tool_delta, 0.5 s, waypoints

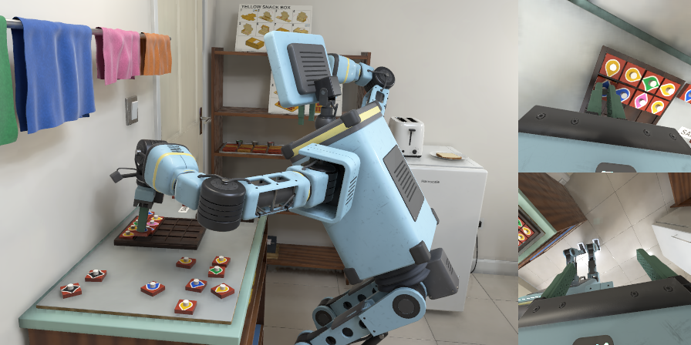R 194 259 1730, 0 100 0, 43 0 90, 110. L -306 473 1124, -18 98 -1, -8 0 100, 10. Base. Camera 1392, 1 27 96, 100 -3 0

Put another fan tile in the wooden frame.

R500500500 L498500513500500500490 B500500500
